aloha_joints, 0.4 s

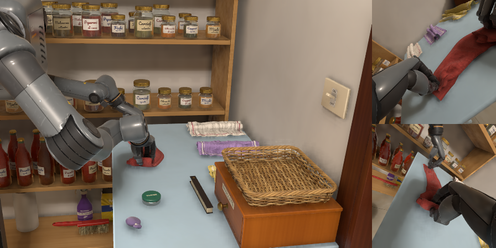R joints 37 40 -81 109 30 -31 16, 414 70 20, 6 13 -99, 31 94 14, 5, tips 17 42 118, 25 62 122, 6 65 123, -14 65 121. L joints -30 37 -12 123 15 -46 21, 400 314 20, 4 -2 -100, -100 8 -4, 0, tips 16 -44 123, 24 -50 125, 6 -47 125, -13 -47 121. Torso joints 689. Base. Camera 341 -1144 630, 17 92 -36, 99 -16 4
[-0.523, 0.648, -0.209, 2.153, 0.254, -0.800, 0.363, 0.00, 0.016, -0.044, 0.123, 0.024, -0.050, 0.125, 0.006, -0.047, 0.125, -0.013, -0.047, 0.121, 0.640, 0.698, -1.406, 1.898, 0.522, -0.542, 0.286, 0.06, 0.017, 0.042, 0.118, 0.025, 0.062, 0.122, 0.006, 0.065, 0.123, -0.014, 0.065, 0.121, 0.689, 0.000, 0.000, 0.000]

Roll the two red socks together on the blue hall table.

[-0.522, 0.648, -0.210, 2.147, 0.256, -0.799, 0.362, 0.00, 0.021, -0.074, 0.108, 0.022, -0.031, 0.116, 0.006, -0.037, 0.119, -0.013, -0.048, 0.121, 0.646, 0.688, -1.407, 1.887, 0.529, -0.544, 0.284, 0.00, 0.020, 0.060, 0.112, 0.024, 0.048, 0.119, 0.006, 0.056, 0.121, -0.014, 0.059, 0.121, 0.689, 0.000, 0.000, 0.000]
